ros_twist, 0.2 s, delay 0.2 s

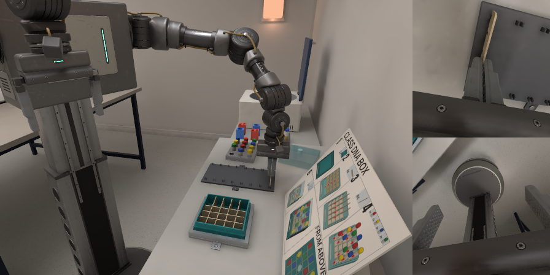R 380 -160 1242, 0 0 -100, -8 -100 0, 110. L 552 418 900, 0 0 -100, -91 -41 0, 1. Base. Camera 895 -341 1391, -60 70 -39, 76 65 -3

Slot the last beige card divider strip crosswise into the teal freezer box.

right_twist: {linear: {x: 0.000, y: 0.000, z: 0.000}, angular: {x: 0.00, y: 0.00, z: 0.00}}
right_gripper: {position: 0.110}
left_twist: {linear: {x: -0.004, y: -0.026, z: 0.139}, angular: {x: 0.00, y: 0.00, z: 0.04}}
left_gripper: {position: 0.000}
cmd_vel: {linear: {x: 0.000, y: 0.000}, angular: {z: 0.00}}
